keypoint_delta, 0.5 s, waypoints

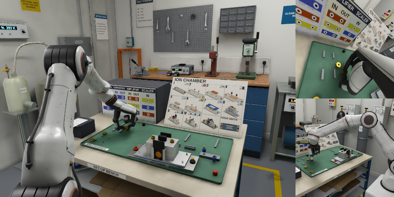R -131 465 1044, 0 100 0, 87 0 49, 7, tips 25 46 154, 26 85 156, 9 64 89, -14 60 80, -31 59 73. Base. Camera 491, -1 27 96, 100 3 0

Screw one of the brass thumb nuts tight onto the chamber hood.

R549435436508500501494501498t500505498i501495497m500500500r500501499l501500500
